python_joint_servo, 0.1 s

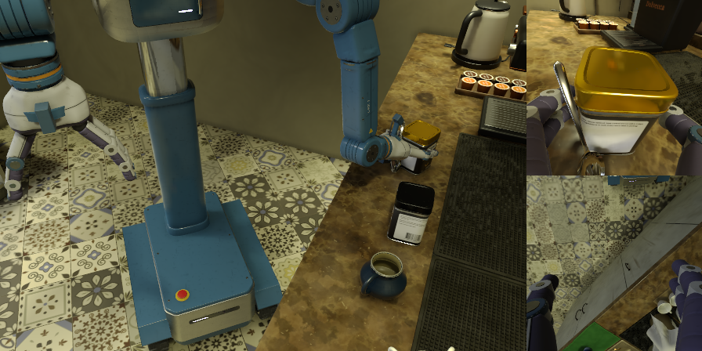R joints 133 0 65 0 -67 -90, 660 -225 1164, 0 0 -100, 0 100 0, 126, tips 0 -75 146, 12 74 147, -12 74 147. L joints 89 18 77 -88 -69 -96, 422 565 869, -26 90 -34, 95 30 9, 87, tips 0 53 145, 12 -51 147, -12 -52 147. Torso joints 839. Camera 1187 -137 1547, -73 26 -63, 34 94 0
right.servo_j([2.323, -0.001, 1.130, 0.000, -1.173, -1.569])
right.gripper.move(0.126)
right.move_thumb(0.000, -0.075, 0.146)
right.move_index(0.012, 0.074, 0.147)
right.move_middle(-0.012, 0.074, 0.147)
left.servo_j([1.547, 0.309, 1.350, -1.534, -1.206, -1.668])
left.gripper.move(0.087)
left.move_thumb(0.000, 0.053, 0.145)
left.move_index(0.012, -0.051, 0.147)
left.move_middle(-0.012, -0.052, 0.147)
torso.move(0.839)

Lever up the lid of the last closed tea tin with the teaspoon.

right.servo_j([2.322, 0.000, 1.130, 0.000, -1.173, -1.570])
left.servo_j([1.547, 0.300, 1.347, -1.524, -1.209, -1.670])
left.move_index(0.012, -0.052, 0.147)
